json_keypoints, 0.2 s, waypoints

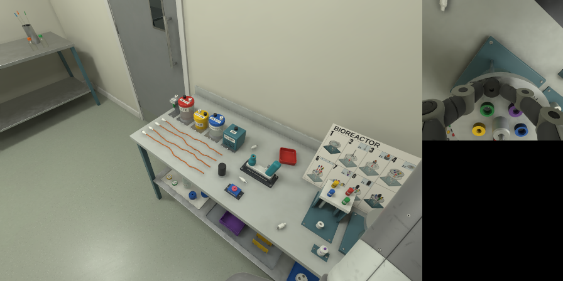R 386 -382 176, 0 0 -100, -20 98 0, 21, tips 0 -24 177, 30 125 157, 0 20 178, -30 125 157. Base. Camera 17 179 878, 67 20 -71, 28 -96 0
{"arm": {"points": [385.7, -382.5, 295.8, 390.0, -402.4, 175.8, 381.8, -362.3, 175.9], "thumb": [0.0, -24.2, 176.8], "index": [30.3, 124.9, 156.9], "middle": [0.0, 19.9, 178.4], "ring": [-30.3, 124.8, 156.6]}, "base": [0.0, 0.0, 0.000]}

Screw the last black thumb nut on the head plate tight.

{"arm": {"points": [385.4, -382.5, 295.6, 388.1, -395.6, 175.6, 382.6, -369.2, 175.6], "thumb": [0.0, -23.3, 176.3], "index": [30.3, 124.3, 156.4], "middle": [0.0, 18.9, 178.4], "ring": [-30.3, 125.3, 156.5]}}
